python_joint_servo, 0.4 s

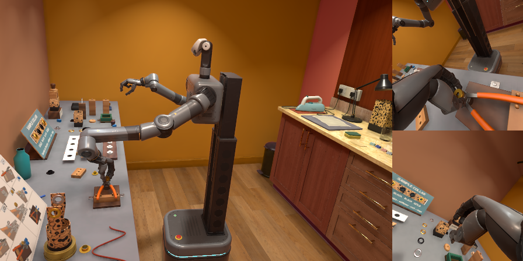R joints -13 44 13 137 16 -56 36, 528 -396 309, 57 -9 -82, 80 -14 58, 26, tips 16 25 124, 25 68 124, 6 68 124, -13 40 66. L joints 52 45 -32 41 90 -107 -122, 571 399 73, 0 0 -100, 53 85 0, 21, tips 19 -29 123, 25 -67 125, 6 -67 125, -14 -43 56. Torso joints 687. Base. Camera 421 1690 809, -19 -92 -34, -98 17 9
right.servo_j([-0.231, 0.773, 0.233, 2.397, 0.279, -0.978, 0.629])
right.gripper.move(0.026)
right.move_thumb(0.016, 0.025, 0.124)
right.move_index(0.025, 0.068, 0.124)
right.move_middle(0.006, 0.068, 0.124)
right.move_ring(-0.013, 0.040, 0.066)
left.servo_j([0.904, 0.783, -0.560, 0.710, 1.565, -1.875, -2.125])
left.gripper.move(0.021)
left.move_thumb(0.019, -0.029, 0.123)
left.move_index(0.025, -0.067, 0.125)
left.move_middle(0.006, -0.067, 0.125)
left.move_ring(-0.014, -0.043, 0.056)
torso.move(0.687)
base.move(0.000, 0.000, 0.000)

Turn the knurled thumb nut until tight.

right.servo_j([-0.231, 0.774, 0.234, 2.395, 0.281, -0.977, 0.628])
right.move_thumb(0.016, 0.026, 0.124)
right.move_index(0.026, 0.068, 0.124)
left.servo_j([0.593, 0.948, -0.371, 1.143, 1.675, -1.548, -1.495])
left.gripper.move(0.034)
left.move_thumb(0.018, -0.022, 0.123)
left.move_index(0.026, -0.073, 0.124)
left.move_middle(0.006, -0.072, 0.124)
left.move_ring(-0.014, -0.041, 0.062)
